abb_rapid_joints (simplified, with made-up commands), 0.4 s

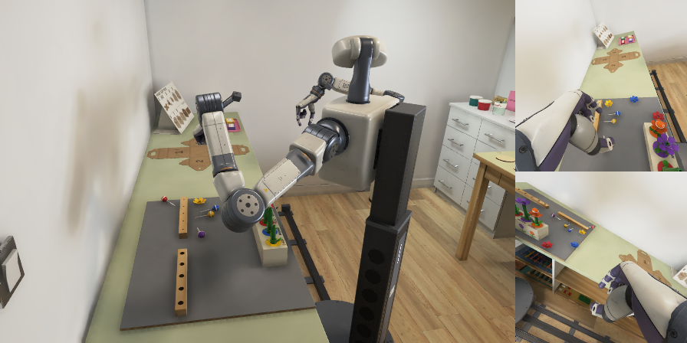R joints 29 83 -16 114 111 -73 -16, 431 -330 276, -14 14 -98, 70 71 0, 17, tips 15 24 125, 15 70 125, 6 43 74, -10 40 66, -21 39 60. L joints 11 70 28 124 102 -92 24, 388 330 356, -10 -33 -94, -95 32 -1, 35, tips 15 -13 125, 15 -81 126, 6 -44 74, -10 -40 66, -21 -39 59. Torso joints 712. Base. Camera -429 1215 806, 54 -74 -41, -80 -60 1
T_ROB_R: MoveAbsJ [29.4,82.9,-15.7,113.7,111.1,-73.0,-15.6], v10, fine, tool0;
T_ROB_R: g_MoveTo 17.4;
T_ROB_R: Set_thumb [15.3,24.1,124.6];
T_ROB_R: Set_index [15.0,70.1,125.1];
T_ROB_R: Set_middle [6.4,43.0,73.5];
T_ROB_R: Set_ring [-9.8,39.7,65.9];
T_ROB_R: Set_little [-21.3,39.3,59.5];
T_ROB_L: MoveAbsJ [11.5,70.1,28.1,123.8,101.8,-92.2,23.8], v10, fine, tool0;
T_ROB_L: g_MoveTo 34.5;
T_ROB_L: Set_thumb [15.3,-12.6,124.6];
T_ROB_L: Set_index [14.9,-80.8,125.5];
T_ROB_L: Set_middle [6.5,-43.6,74.4];
T_ROB_L: Set_ring [-10.0,-40.4,65.9];
T_ROB_L: Set_little [-21.4,-39.3,59.5];
Set_torso [711.6];
Set_base [0.0,0.0,0.0];

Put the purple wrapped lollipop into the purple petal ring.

T_ROB_R: g_MoveTo 17.8;
T_ROB_R: Set_thumb [15.4,24.2,124.7];
T_ROB_R: Set_index [14.9,70.5,125.1];
T_ROB_R: Set_middle [6.3,43.2,73.8];
T_ROB_R: Set_ring [-9.8,40.0,65.5];
T_ROB_R: Set_little [-21.5,39.7,59.0];
T_ROB_L: MoveAbsJ [3.0,65.0,34.5,130.3,81.2,-93.4,44.3], v150, fine, tool0;
T_ROB_L: g_MoveTo 34.4;
T_ROB_L: Set_thumb [14.6,-12.1,124.6];
T_ROB_L: Set_index [15.0,-81.4,125.5];
T_ROB_L: Set_middle [6.5,-43.0,74.1];
T_ROB_L: Set_ring [-10.3,-39.9,66.4];
T_ROB_L: Set_little [-20.8,-38.6,59.1];
Set_base [-0.1,0.0,0.0];
